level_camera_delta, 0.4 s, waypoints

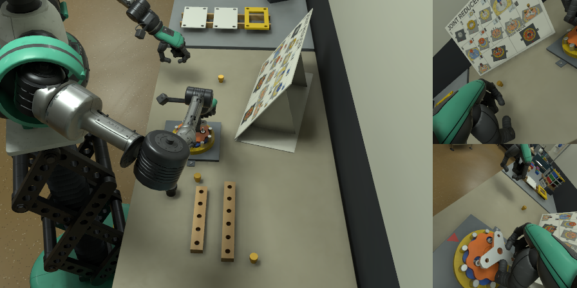R -55 975 1031, 0 100 -1, 5 1 100, 10, tips 17 29 107, 18 64 108, 6 45 63, -10 43 56, -22 42 51. L -144 952 1316, 1 100 0, -100 1 4, 11, tips 17 -28 106, 17 -66 108, 6 -44 74, -10 -40 66, -21 -39 59. Base. Camera 1051, 0 72 70, 100 0 0

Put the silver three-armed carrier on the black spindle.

R499503501500500500490t500506497i502491495m500500500r501500500l500500500 L500500499500500500501t501500500i500500501m500500499r500500500l500500500 B500500500
